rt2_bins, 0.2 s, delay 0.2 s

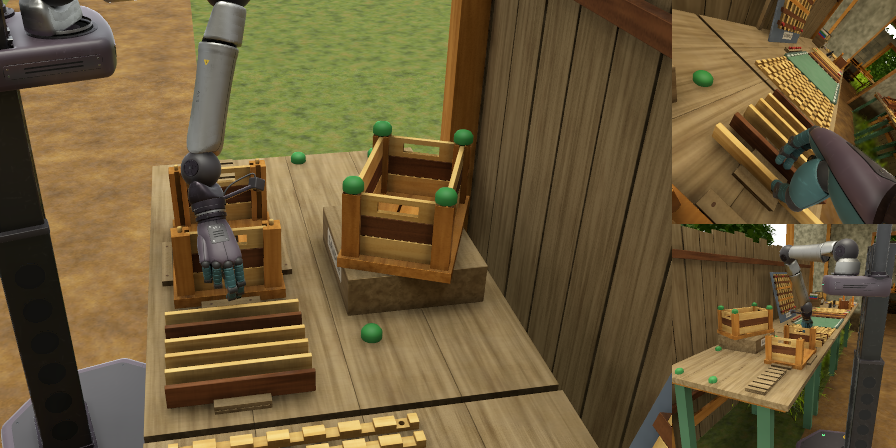R 250 -430 95, 1 -1 -100, -6 -100 0, 21, tips 15 29 124, 23 64 125, 7 65 125, -10 40 66, -22 39 59. Base. Camera -93 -1647 977, 36 78 -51, 91 -42 1

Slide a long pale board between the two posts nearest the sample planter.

0 128 127 127 128 128 122 199 128 128 128 128 128 128 128 128 128 128 128 128 128 128 128 128 128 128
